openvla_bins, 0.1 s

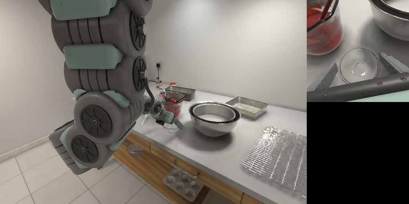R 101 122 872, 45 44 78, 79 20 -58, 110. Base. Camera 1391, -5 -92 -40

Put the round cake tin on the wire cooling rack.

127 118 122 128 128 128 227 128 128 128
